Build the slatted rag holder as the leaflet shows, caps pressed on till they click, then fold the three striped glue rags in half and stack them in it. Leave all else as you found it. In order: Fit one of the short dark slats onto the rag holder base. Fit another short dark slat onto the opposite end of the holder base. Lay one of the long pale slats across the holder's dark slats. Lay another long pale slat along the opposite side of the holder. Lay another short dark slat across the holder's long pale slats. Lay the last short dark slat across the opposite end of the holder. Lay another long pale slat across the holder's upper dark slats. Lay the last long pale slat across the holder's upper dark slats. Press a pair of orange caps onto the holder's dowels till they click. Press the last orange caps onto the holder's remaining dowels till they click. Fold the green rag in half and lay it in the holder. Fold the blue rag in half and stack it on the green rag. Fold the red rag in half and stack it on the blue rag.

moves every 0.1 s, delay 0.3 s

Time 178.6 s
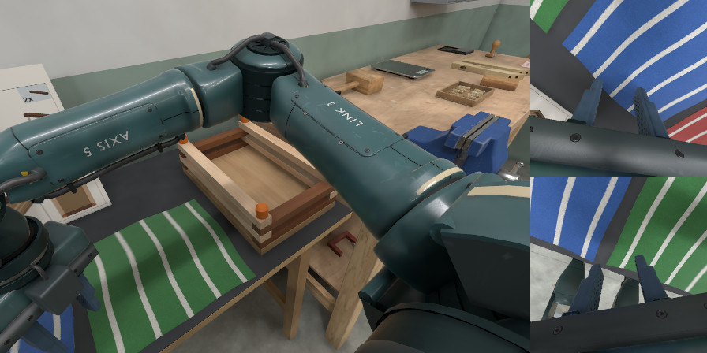C538 R442588287500600501528499596041e500527333 L393587300500600501472501404040e380535225 E461538

R500472500e501475499 L500472500e500476500
R500475500e501478500 L500476500e500479500
R500479500e500480500 L501479500e500480500
R500482500e500481500 L500482500e500480500
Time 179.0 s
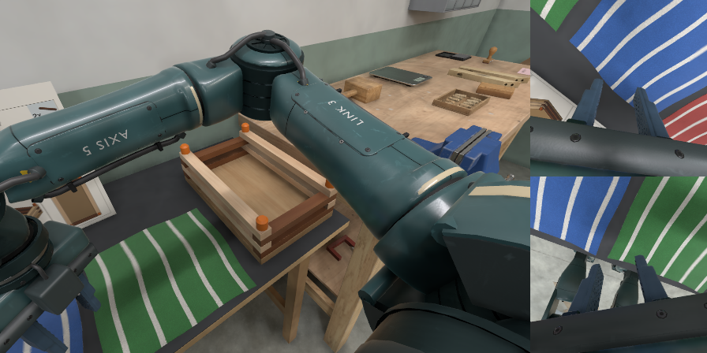C538 R442587287500600501528499596041e500527332 L393586300500600501472501404040e381536226 E461538

R500482500e500482500 L500482500e500481500
R500482500e500482500 L500482500e500482500
R500483500e500482500 L500482500e500482500
R500485500e500483500 L500485500e500483500
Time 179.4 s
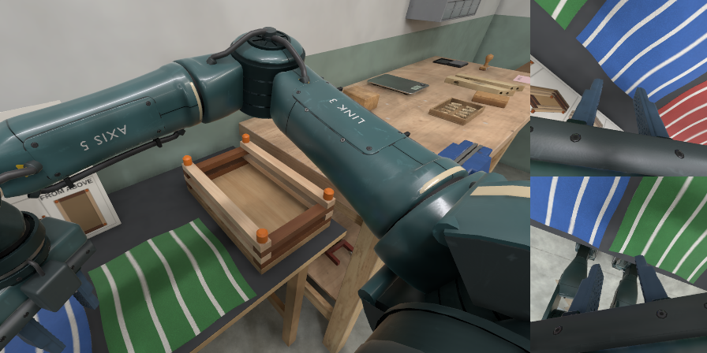C538 R442586287500600501528499596041e500526332 L393586300500600501472501404040e381535226 E461538

R500490500e499487501 L500491500e500487500
hold
hold
hold
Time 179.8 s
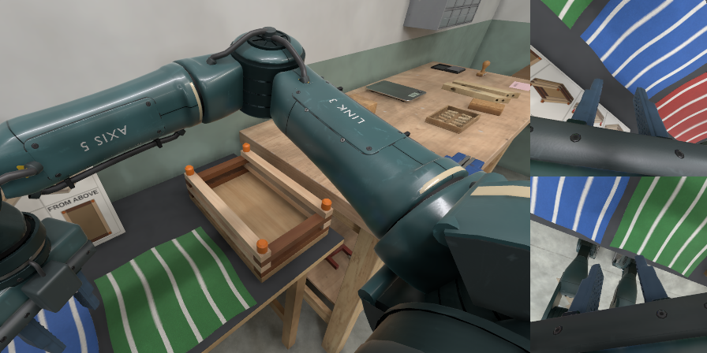C538 R442587287500600501528499596041e500526332 L393586300500600501472501404040e381535226 E461538

R500499500
hold
B500501497
B500503489
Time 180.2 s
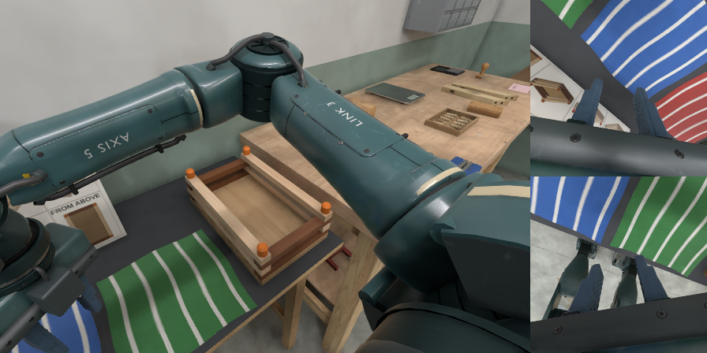C538 R442588287500600501528499596041e500527333 L393588300500600501472501404040e380535226 E461538

B500506476
B501510463
B501514451
B501516442
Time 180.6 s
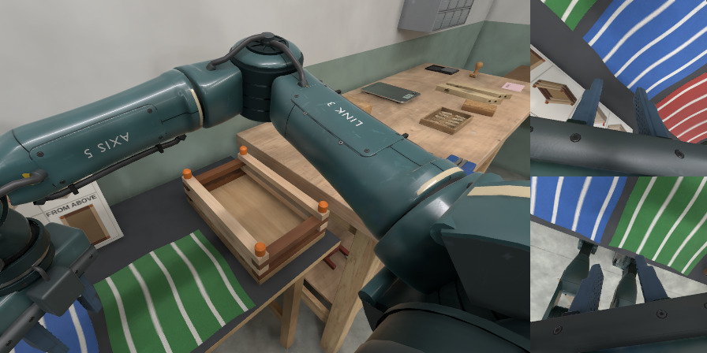C538 R442588287500600501528499596041e499527333 L393588300500600501472501404040e381535225 E461538

B502517434
B502518430
B502519428
B502520427
